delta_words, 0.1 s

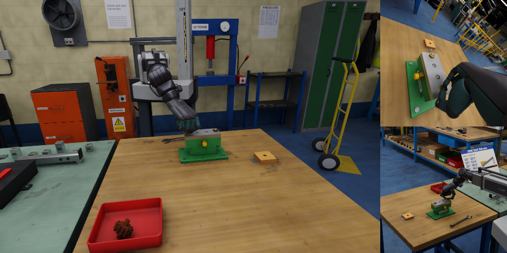R -15 299 709, -1 100 2, 79 1 -61, 0, tips 18 34 104, 19 61 105, 7 32 75, -9 29 69, -17 31 59. Base. Camera 394, -1 36 93, 100 2 0

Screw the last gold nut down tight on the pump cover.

R away 1 tipnear 1 cw 28t500506497i501493497m500499497r500500497l500501498 B500500500
